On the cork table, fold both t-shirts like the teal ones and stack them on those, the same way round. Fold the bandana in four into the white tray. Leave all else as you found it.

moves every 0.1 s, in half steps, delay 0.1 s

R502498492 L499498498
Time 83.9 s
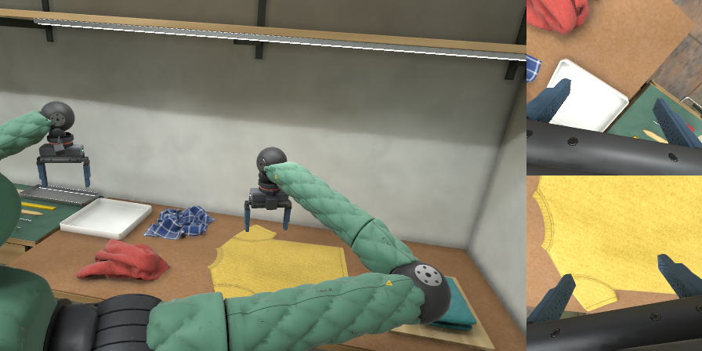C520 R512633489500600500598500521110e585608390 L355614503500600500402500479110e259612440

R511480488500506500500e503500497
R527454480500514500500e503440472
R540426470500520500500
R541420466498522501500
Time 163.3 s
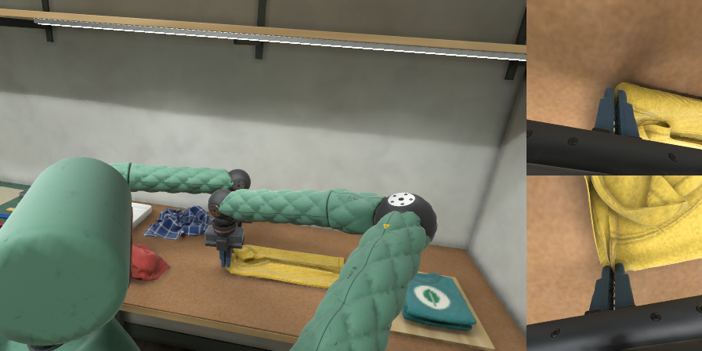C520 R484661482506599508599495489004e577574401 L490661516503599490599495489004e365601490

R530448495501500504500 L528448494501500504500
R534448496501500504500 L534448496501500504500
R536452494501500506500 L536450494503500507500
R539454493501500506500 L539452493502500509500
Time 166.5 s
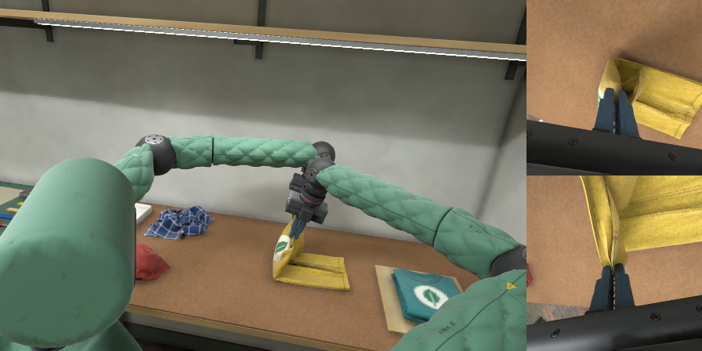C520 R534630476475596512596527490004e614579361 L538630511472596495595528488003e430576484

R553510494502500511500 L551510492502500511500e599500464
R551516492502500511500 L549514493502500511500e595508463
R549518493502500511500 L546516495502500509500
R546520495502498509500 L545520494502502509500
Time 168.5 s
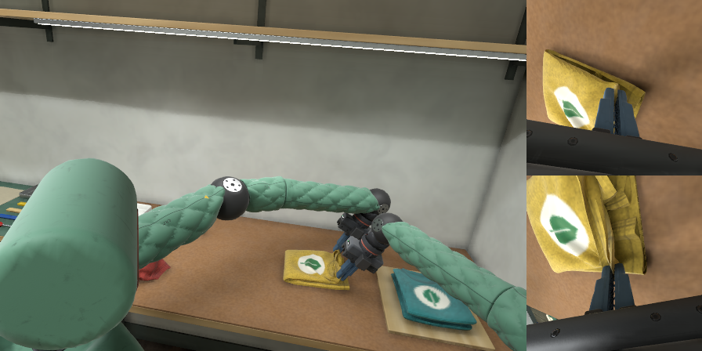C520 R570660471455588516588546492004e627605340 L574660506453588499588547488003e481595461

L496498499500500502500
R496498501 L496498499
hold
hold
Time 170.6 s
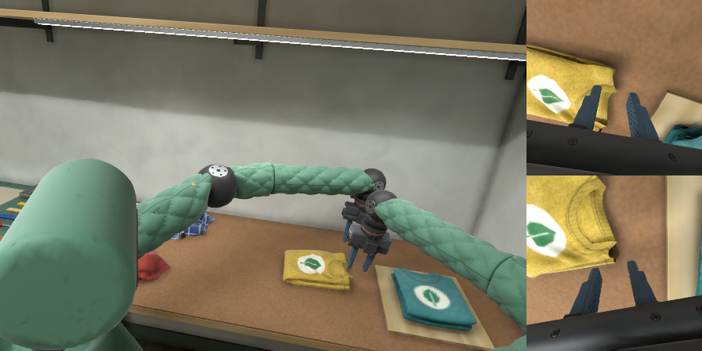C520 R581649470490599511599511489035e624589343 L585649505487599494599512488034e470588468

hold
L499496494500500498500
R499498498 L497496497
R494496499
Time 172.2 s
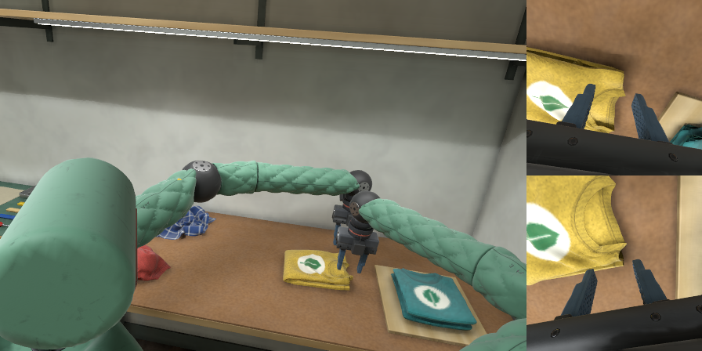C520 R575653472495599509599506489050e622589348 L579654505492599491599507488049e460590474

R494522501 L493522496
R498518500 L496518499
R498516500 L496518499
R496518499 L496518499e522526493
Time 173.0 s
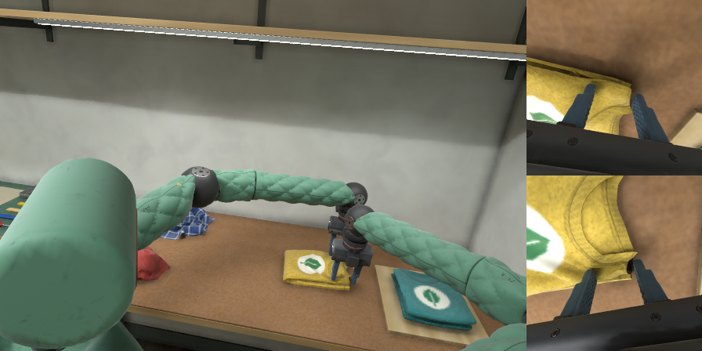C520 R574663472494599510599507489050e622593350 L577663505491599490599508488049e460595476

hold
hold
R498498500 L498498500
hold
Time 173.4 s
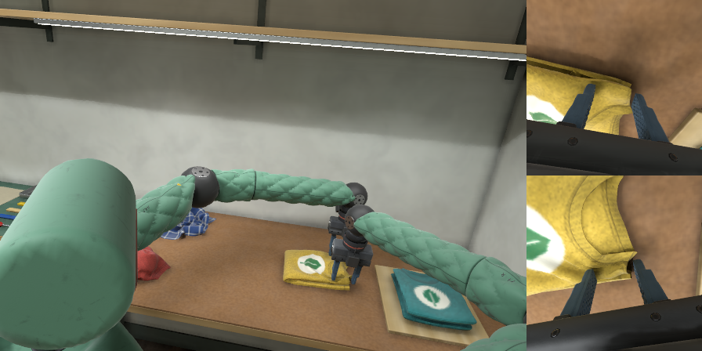C520 R574663472494599510599507489050e622593350 L577663505491599490599508488049e460595476

R500498500
hold
hold
hold
R499502498 L496502499
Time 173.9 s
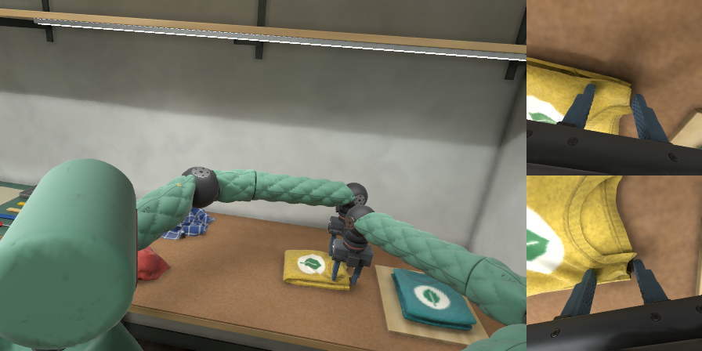C520 R574663473494599510599507489050e622593350 L577663505491599490599508488049e460595476

R499506498 L496506499
R496508499 L498510500
R496508501 L498508500
R498508500 L496508499
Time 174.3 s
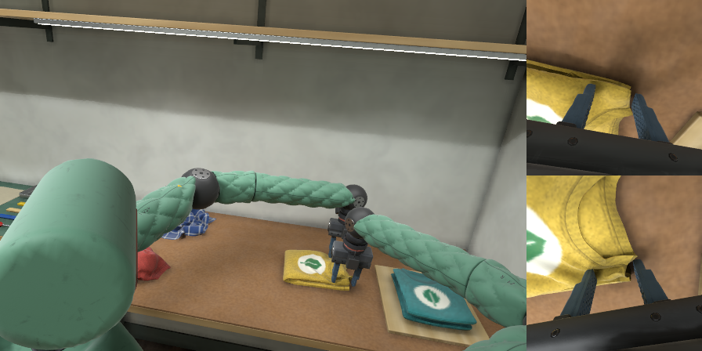C520 R574665472494599510599507489050e623594350 L577666505491599490599508488050e460596476

R498508500 L496508499
R498508500 L497510497
R498508500 L499508498
L498506500
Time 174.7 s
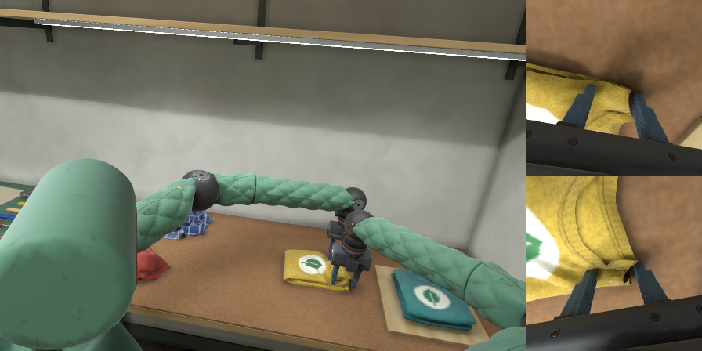C520 R574667473494599510599507489050e623595350 L577668505491599490599508488050e460597476

hold
hold
hold
hold
hold
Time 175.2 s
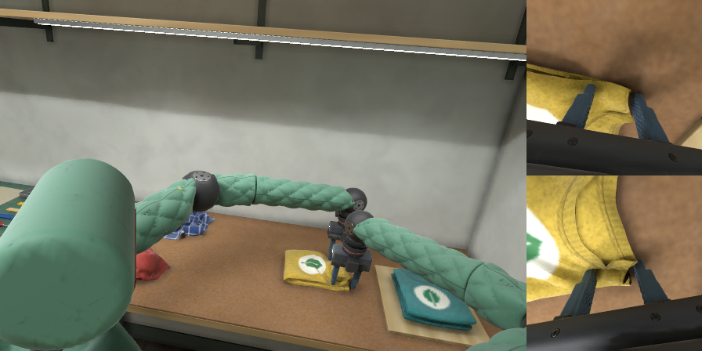C520 R574667473494599510599507489050e623596350 L577668505490599490599509488050e460598476

R492502500500500498485 L492502500499500498485e509512496
R485502501 L485502501
hold
hold
hold
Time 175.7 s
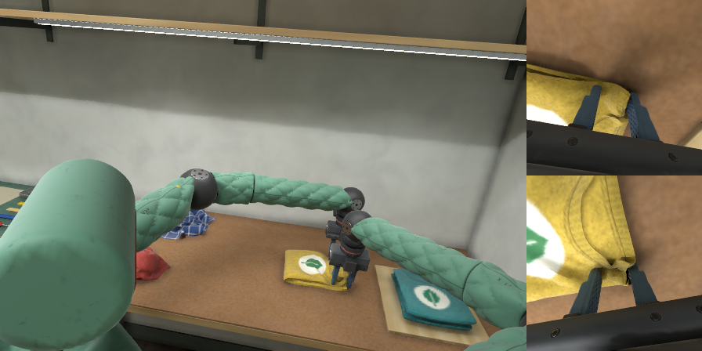C520 R572667473494599511599507489035e622596351 L575668505491599489599508488035e459597477

hold
hold
hold
R492502500498500500490 L490502500500500498490
R485502501498500500490 L485502501500500498490
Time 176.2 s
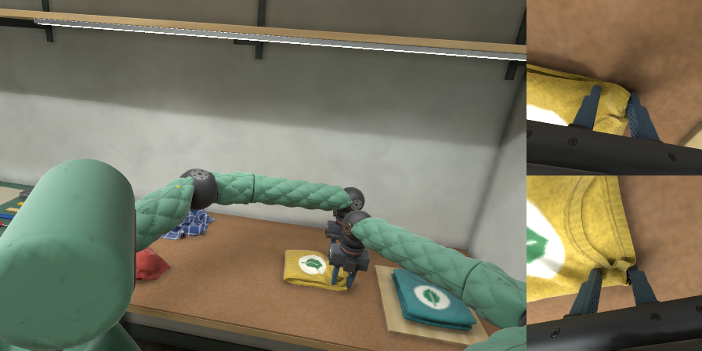C520 R572667473494599510599507489036e622596351 L575668505491599489599508488035e459597477

R485502501500500500490 L487502501500500498490
R492502500500500498490
L499504498
hold
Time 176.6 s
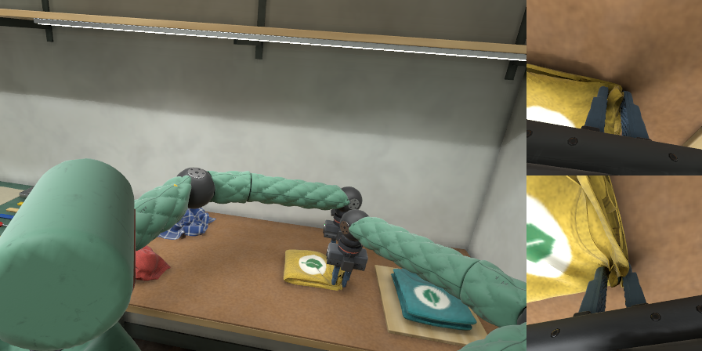C520 R571667473494599510599507489021e622596351 L574667505491599489599508488018e457596478

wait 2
R490504500500500500490 L492504500500500500482
R485504501500500500490 L487504501
R488504499498498500494 L487504501
R492504498498498500494e495504513
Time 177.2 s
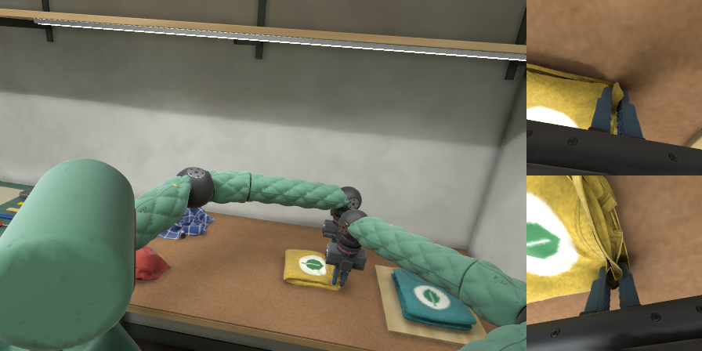C520 R570667473494599511599507488012e622596352 L573667506490599489599508488007e456596478

hold
hold
hold
hold
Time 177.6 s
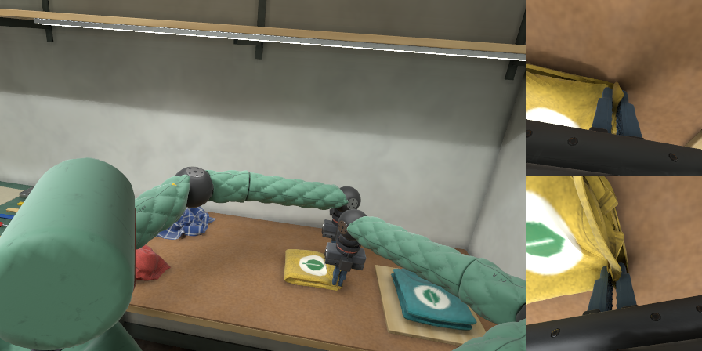C520 R569667473494599510599507489007e622595352 L572667505491599489599508488007e455596478

R492496498 L492496498500500498500
R488488499499500498500 L490488500499500496500
R488482499 L490480500
R488476499499500498500 L490476500499500496500
R492474498499500496500 L490474498
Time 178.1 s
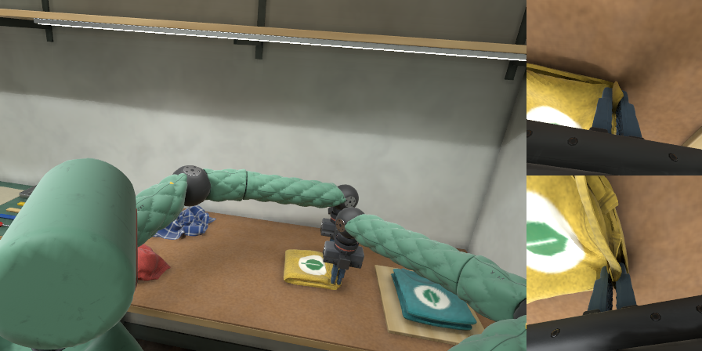C520 R568666474495599510599506489007e621594353 L571666506493599488599506488007e453595480

R490474498 L490474500501500496500e504500499
R486472499 L487470501e500498498
R481466502500500498500 L483464502499500498500e496496499
R479462503 L479462503499500498500e496496501
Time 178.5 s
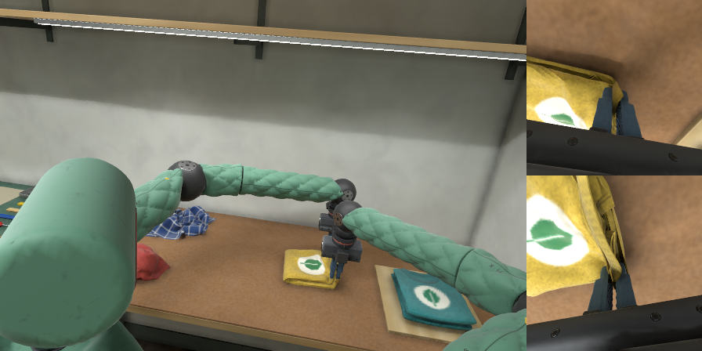C520 R566660473497600509599504489006e620591354 L570660506495599489599504488007e449592481

R479460501499500496500 L477460503499500496500
R479462501 L479462501
R479462501e488484518 L481462504
R482464500500500498500 L481462502500500498500
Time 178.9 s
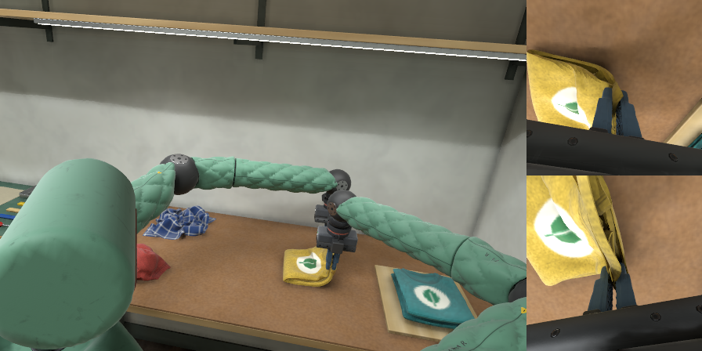C520 R562653474499600509599502489006e618587356 L566653507497599488599502489007e444588482

R479460501 L479460501
R475458502499500498500 L477456503499500498500e492492500
R475452502 L474454504
R475450502 L473450502
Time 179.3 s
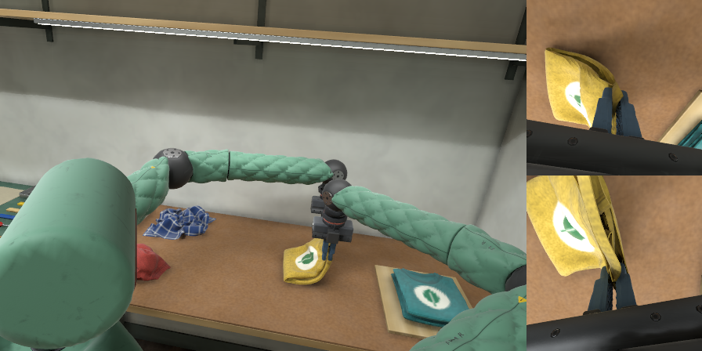C520 R558645474501600509599500489006e616582357 L562645507498599488599501489007e439584483

R475450502 L475450500
R475452502 L475450502
R475450502e483482519 L474450504e495486497
R473448502e483482519 L472448504
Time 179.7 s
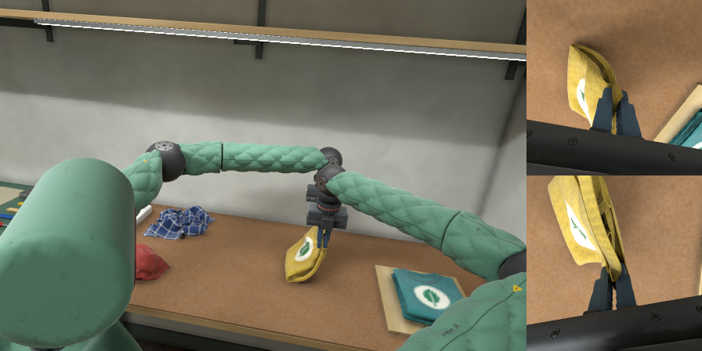C520 R554635475501600509599500489006e614577359 L557635508498599488599500489007e434580484

R475452502e483484519 L475452500
R484470500 L484468500
hold
R498498500 L500498500
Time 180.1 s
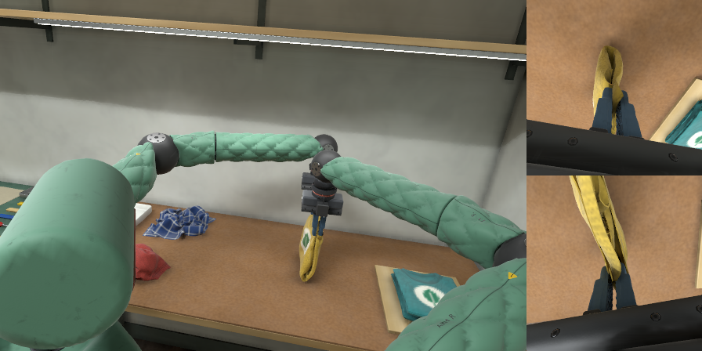C520 R549626476501600509599500489006e611572361 L552626508498599488599500489007e430575483

hold
hold
hold
R497496497
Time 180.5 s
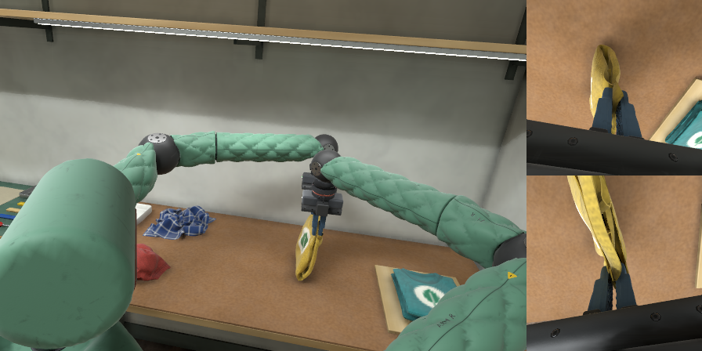C520 R549627476501600509599500489006e611572361 L553627509498599488599501489007e430575483

R497496497 L497496497
R497496497
hold
hold
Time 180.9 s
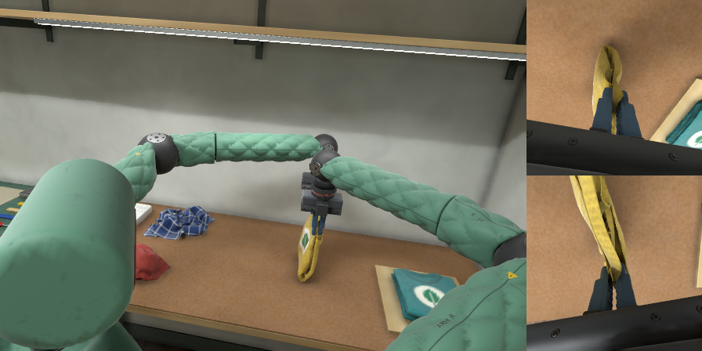C520 R549626476501600509599500489006e611572361 L552626508498599488599501489007e430575483

hold
hold
hold
hold
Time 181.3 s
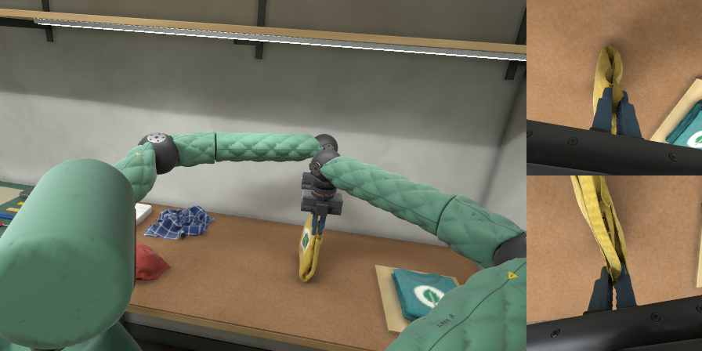C520 R549626476501600509599500489006e611572361 L553626508498599488599501489007e430575483

hold
hold
hold
hold
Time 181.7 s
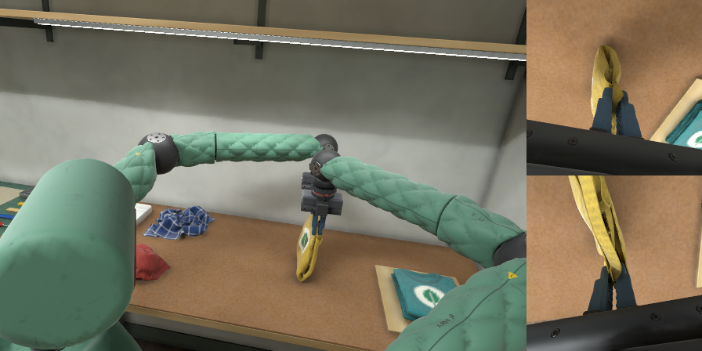C520 R549626476501600509599500489006e611572361 L553626508498599488599501489007e430575483

hold
hold
hold
hold
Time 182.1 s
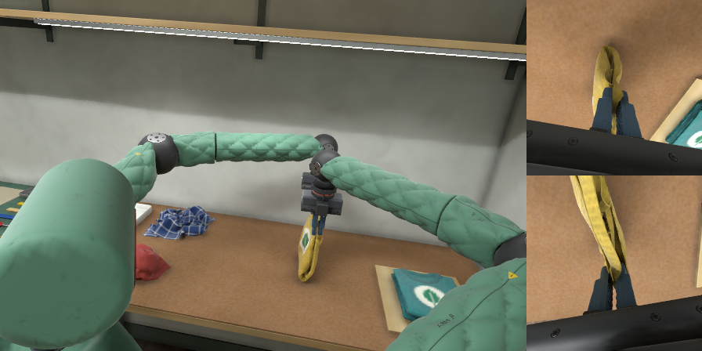C520 R549626476501600509599500489006e611572361 L553626508498599488599501489007e430575483

hold
hold
hold
hold
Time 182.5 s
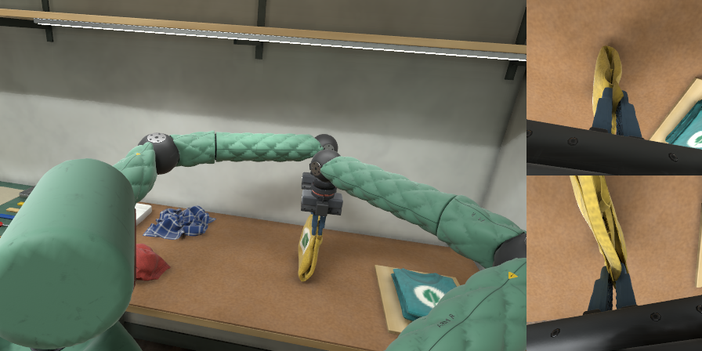C520 R549626476501600509599500489006e611572361 L553626508498599488599501489007e430575483

R510482492500494500500 L502480492500494498500
R522464485500488500500 L508464485500488500500
R530454478500486500500 L511454480500484500500
R530456478500484500500 L513456478498484500500
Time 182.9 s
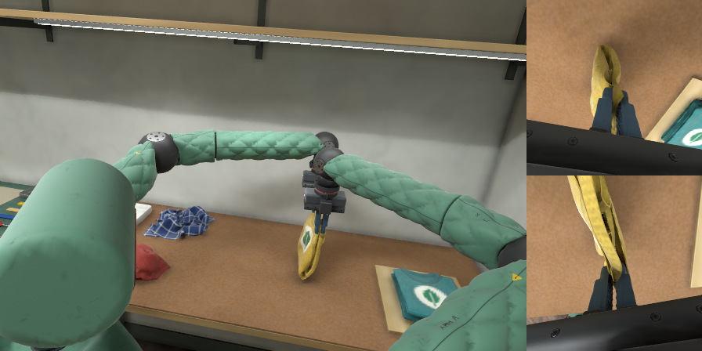C520 R551623474500600509600500493006e612572358 L553623507499599488600500493007e431573482

R529458480500484500500 L513456480498484500500e527490488
R529460482500484500500 L512462482498484500500e527490488
R536468480500482498500 L514470475499480498500e527496492
R545478476499476498500 L518480465499476498500e527500492
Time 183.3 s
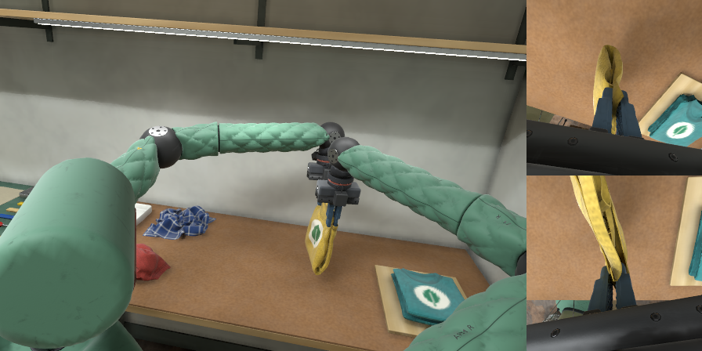C520 R558615470499600509600501505006e615571352 L557615503500599487600501505007e433568480

R550486473498474500500 L524484460498474500500e527502490
R550486471498474500500 L524484460498474500500e531500491
R552486471498476500500 L524486460496474499500e529500490
R548486472499476498500 L522484460497474497500
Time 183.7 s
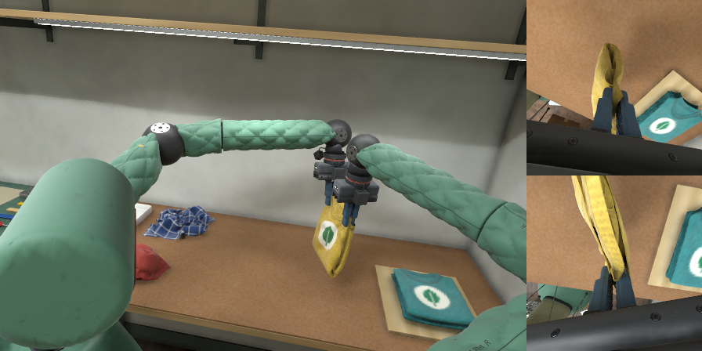C520 R569612464498600508597500523006e619572345 L562612496503599486597500523007e435566478

R548486472499474498500 L521486462499474498500
R548484472498474500500e512514476 L521484462499474498500
R552484473500474500500e512512476 L524484460498474500500
R550484471500474498500e511514478 L524484458498474500500
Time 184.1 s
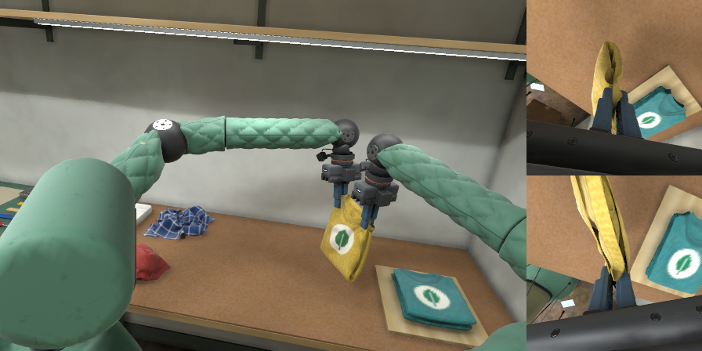C520 R580609459497600506591500541006e622574337 L567609487507599485591500541007e437563476

R550484471499474498500e510516482 L524486460498474500500
R550486473498474500500e508512483 L521486462499474498500
R550486473498476500500e508512483 L521484462497474497500
R548486472498476500500 L522484460497474497500
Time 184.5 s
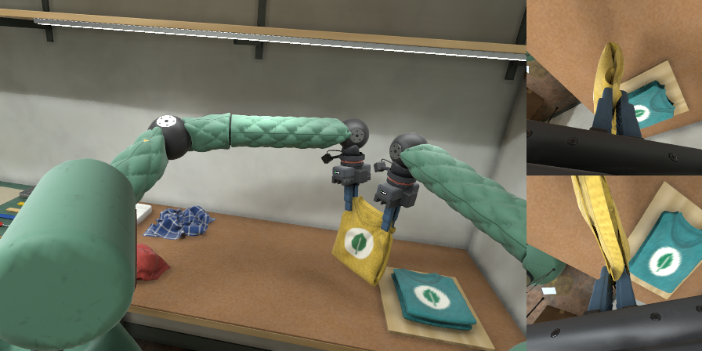C520 R591607453496600505582500558006e625576330 L573607479510598486582500557007e440560474

R548490472499476498500 L527490457498476500500e537496482
R545494474499478498500 L531496456499478498500e541496481
R545496476500478498500 L533498454499478498500
R547496476499478498500 L531496454499478498500
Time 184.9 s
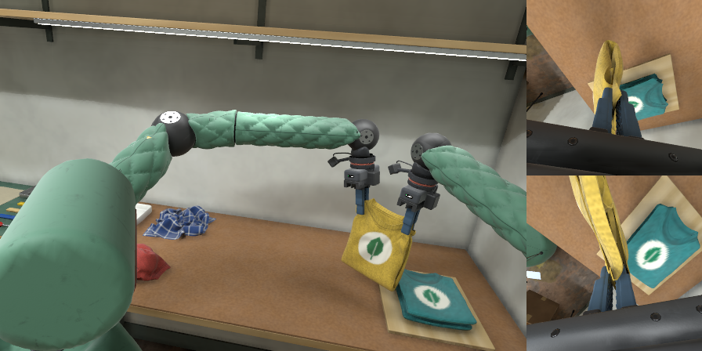C520 R602605447496600504571500571006e627578324 L579605470514598486571500571007e444556470

R547496474499478498500 L532494452499478498500
R545496474499478498500e506512485 L533496454499478498500e542496477
R545496474500478498500e506510485 L533496454499478498500
R545496476500478498500e505510489 L531496454500478498500
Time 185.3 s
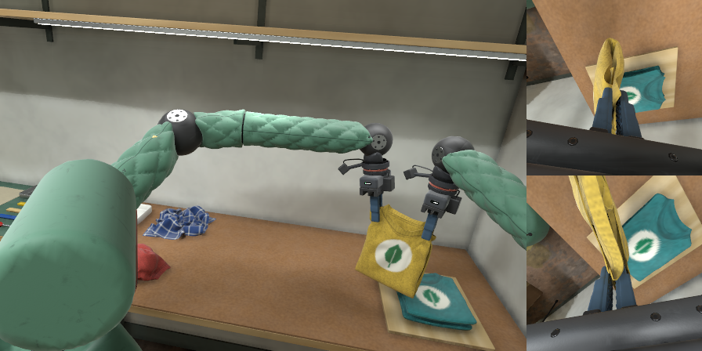C520 R613606442497600503559500581006e629581318 L587605461517598488559500581007e450553466

R547496474499478498500 L531496454500478498500
R545496474499478498500 L533496454499478498500
R545496476500478500500 L533498454499478498500
R545496476500478500500 L531498454499478498500e546500472
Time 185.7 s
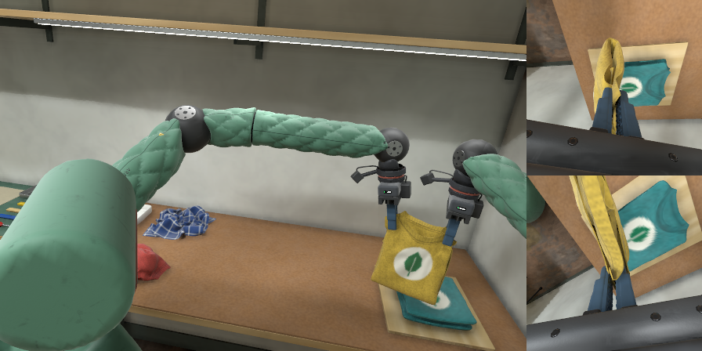C520 R623605436498600502545500589006e630582313 L594605451520598490545500589007e456550461

R545496474499480498500 L531496454499478498500e544498469
R545498476499480498500 L531494454499478496500e546500470
R541502481499480498500 L531500462500480498500e549506468
R542506485499482496500 L534506467500482498500e555512468
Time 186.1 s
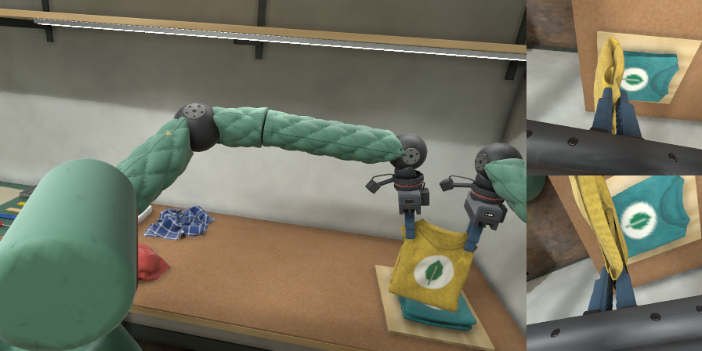C520 R633605431498600501530500595006e631584309 L602605441523597493530500595007e462547455

R542508487499484496500 L538510470500482500500e557516468
R538508488500484498500 L534508471500484500500e552516469
R520502492500490498500 L519502480
R505498495 L502498492500496498500
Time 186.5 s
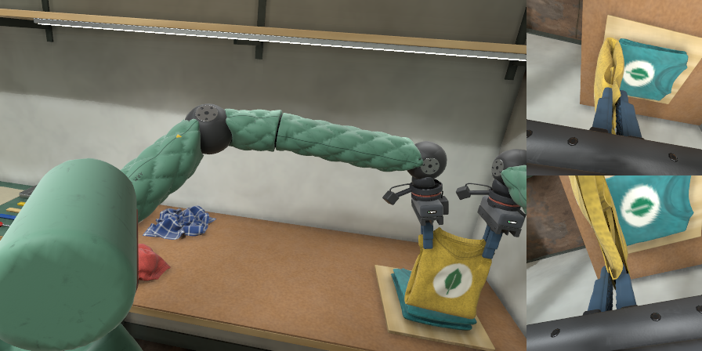C520 R643608429499600500518500598006e631586307 L610608435523597496518500598007e470546448

hold
hold
R496496499
hold
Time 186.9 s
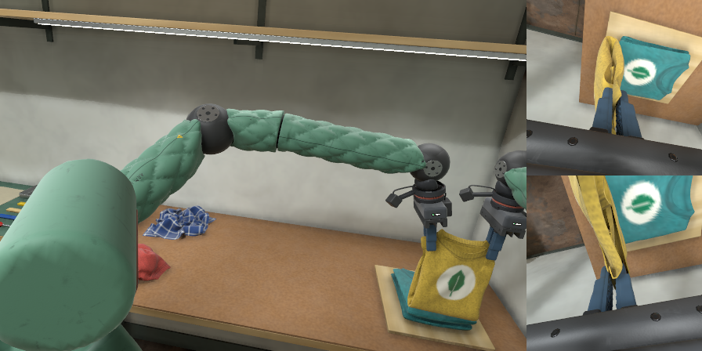C520 R643608428500600500517500599006e631586306 L611608434524597496517500599007e470546448

hold
hold
hold
hold
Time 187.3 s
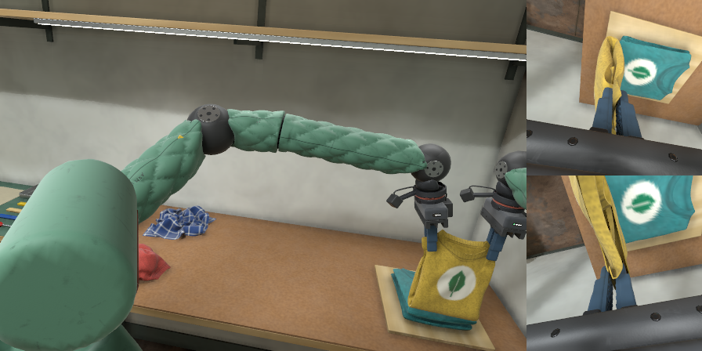C520 R644608428500600500517500599006e631586306 L611608434524597496517500599007e470546448

hold
hold
hold
R503502507 L503502507
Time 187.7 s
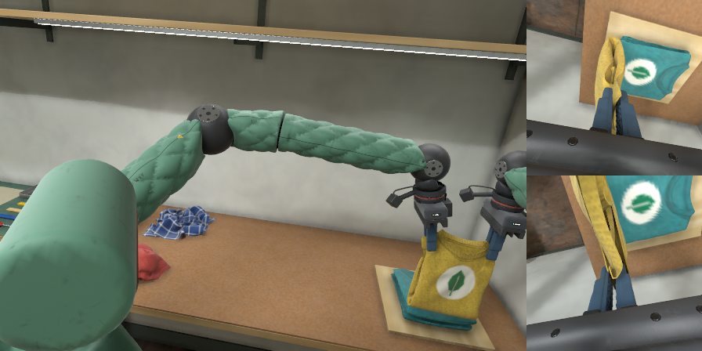C520 R643608428500600500517500599006e631586306 L611608434524597496517500599007e470546448

R508506516 L508506516
R511510521 L511510521
R511510521 L511512521
R510510519 L510510519
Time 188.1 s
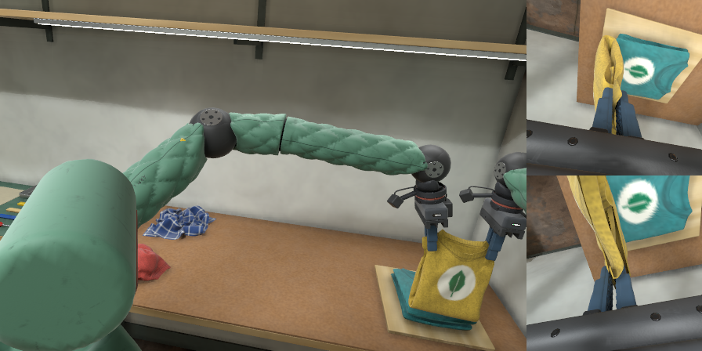C520 R645610431500600500517500599006e631586309 L613610437524597496517500599007e472549448

R508508516 L508508516e530528493
R505512515498500500500e497502530 L503512513498500501500e528530496
R501516513 L499516512
R499518512496500501500 L499520514496500501500
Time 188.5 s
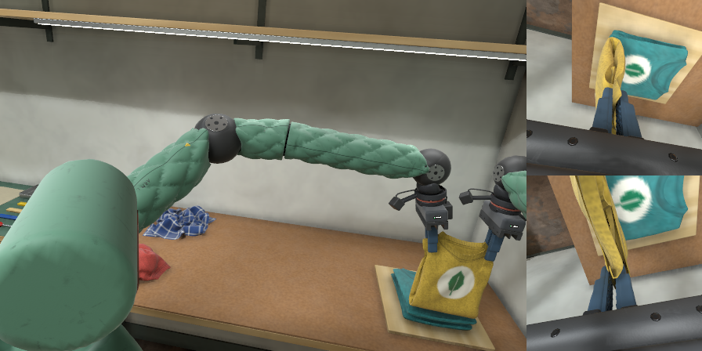C520 R648613435500600500517501599006e631587313 L615613440523597495517501599007e475552448

R500522510494500501500 L499522512496500501500
R499520514494498501500 L499520514495500503500
R499516514496498501500 L499516514495500503500
R499514514496500501500 L499514514494500501500
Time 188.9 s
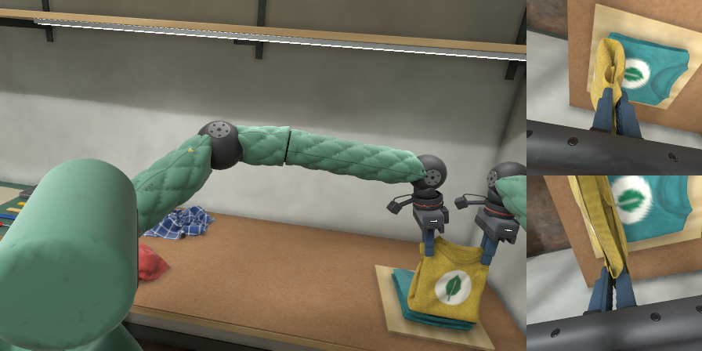C520 R648618438499600496517504599006e630587317 L616618443522597492517504598007e476557450

R499514514494500501500 L499516514494500501500
R498516516494500501500 L498518516494500501500
R500518518494500501500 L500518518493500503500e528540496
R500518518494500501500 L500516518493500503500
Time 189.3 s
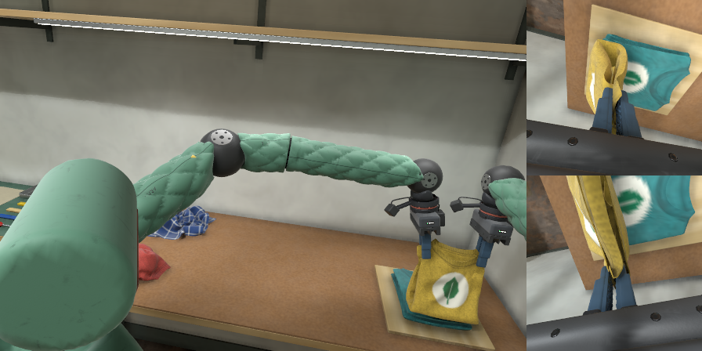C520 R649622441498600492517509598006e630588322 L616622447521597488518509598007e477562453

R500516516494500501500 L500518516493500503500
R500516516494500501500 L498518516494500501500
R500518518492500500500e488504551 L498518516494500501500
R500518518492500500500 L500518518494500501500
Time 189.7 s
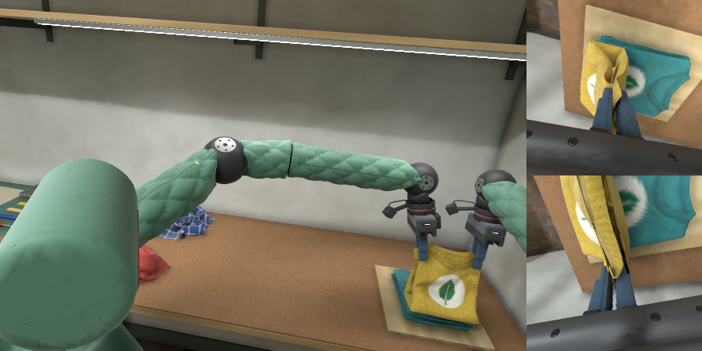C520 R649627445497599487517513598006e629589328 L617627451519597483518514597007e479567454

R500516518494498501500 L500518518493500503500
R500518516494500501500 L500516518493500503500
R500518518494500501500 L500518516493500503500
R500516518494500501500 L500518518494500501500
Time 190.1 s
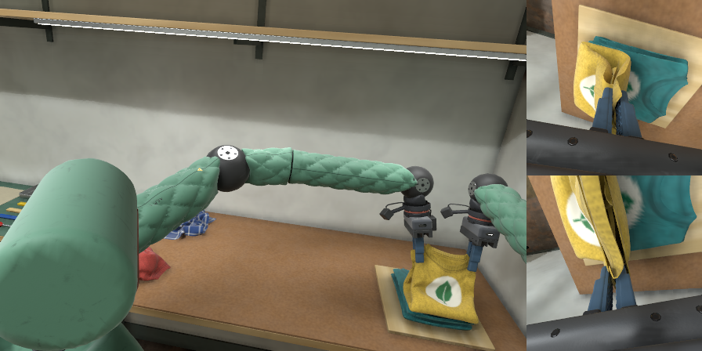C520 R650631449496598482516519597006e627590335 L618631455517596478518519596007e480573455

R500518518492500500500 L497518520494500501500
R500518518492500500500 L497518520491500502500
R499518520494500501500 L500518518491500502500
R500516518494500501500 L500520518493500503500e538546480
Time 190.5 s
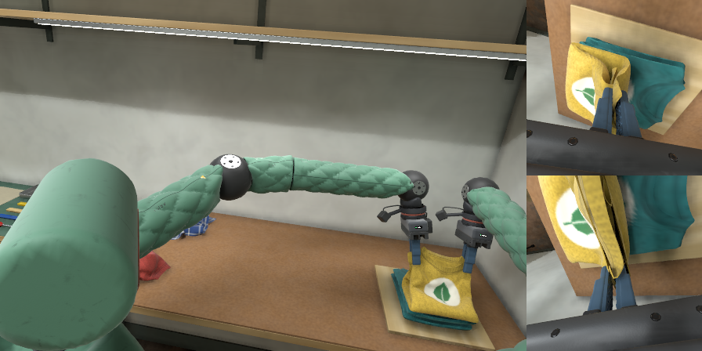C520 R651636454495597476516524596006e625591342 L618636459516595473519524595007e482579456

R500516518494498501500 L500518518494500501500
R500518518494498501500 L500516518494500501500
R499518520492500500500 L498518518493500503500
R500518518 L498518518493500503500
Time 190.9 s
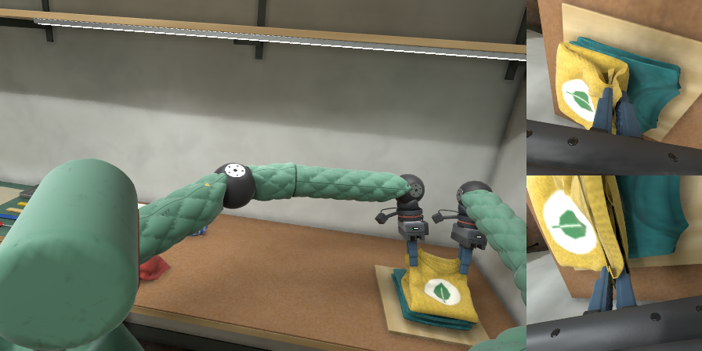C520 R651640458495596472515529595006e622593350 L619640463515594468519529594007e485584455

R500518518494500501500 L500518518494502501500
R502518517494500501500 L498520518494502501500
R499518520494500501500e468516564 L498520518495500503500
R500516518494500499500 L497518520495500503500
